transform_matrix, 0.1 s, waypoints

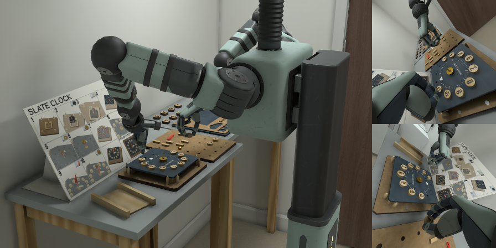R 388 -172 91, -1 0 -100, 74 67 -1, 16, tips 12 25 105, 19 52 105, 5 54 105, -9 35 50. L 437 50 95, 1 0 -100, -34 94 0, 0, tips 18 -37 67, 14 -40 105, 5 -36 62, -8 -34 55. Base. Camera -424 1337 741, 45 -83 -34, -88 -48 0
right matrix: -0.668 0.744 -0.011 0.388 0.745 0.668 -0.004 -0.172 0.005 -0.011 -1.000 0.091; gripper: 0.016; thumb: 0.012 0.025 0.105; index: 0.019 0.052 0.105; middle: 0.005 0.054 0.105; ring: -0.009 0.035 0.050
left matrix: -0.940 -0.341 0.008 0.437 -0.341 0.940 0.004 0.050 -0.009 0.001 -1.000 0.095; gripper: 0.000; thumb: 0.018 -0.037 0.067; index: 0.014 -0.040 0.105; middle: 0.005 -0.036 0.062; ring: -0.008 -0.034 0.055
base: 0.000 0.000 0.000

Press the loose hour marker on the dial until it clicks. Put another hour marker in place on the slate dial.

right matrix: -0.758 0.652 -0.004 0.413 0.652 0.758 -0.001 -0.129 0.003 -0.004 -1.000 0.091; gripper: 0.002; thumb: 0.013 0.030 0.103; index: 0.019 0.050 0.105; middle: 0.005 0.052 0.104
left matrix: -0.942 -0.336 0.006 0.439 -0.336 0.942 -0.001 0.053 -0.005 -0.003 -1.000 0.096; ring: -0.008 -0.033 0.057
base: 0.001 0.000 0.000
